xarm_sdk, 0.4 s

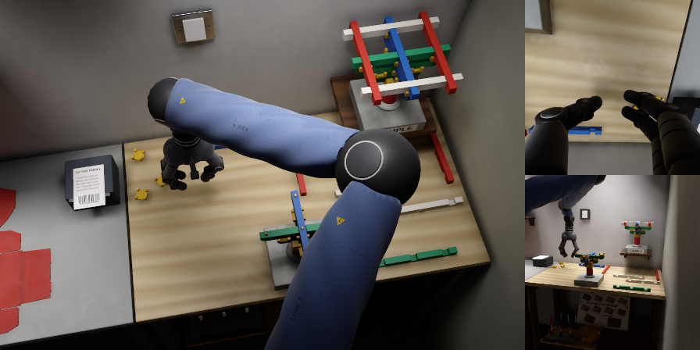R 728 81 123, -3 4 -100, -46 89 5, 34, tips 0 -29 176, 15 28 178, -15 27 178. Base. Camera 169 -286 1343, 44 15 -88, 30 -95 -1
arm.set_servo_cartesian([727.5, 80.7, 122.7, 177.1, -0.4, -152.6])
arm.set_gripper_position(187)
arm.move_thumb(0.0, -28.8, 176.4)
arm.move_index(15.2, 27.6, 177.6)
arm.move_middle(-15.2, 26.9, 177.9)
base.move(0.0, 0.0, 0.0)

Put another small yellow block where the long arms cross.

arm.set_servo_cartesian([748.0, 162.9, 79.1, 177.1, 0.3, -146.6])
arm.move_thumb(0.0, -28.8, 176.5)
arm.move_index(15.2, 27.7, 177.5)
arm.move_middle(-15.2, 27.3, 178.0)
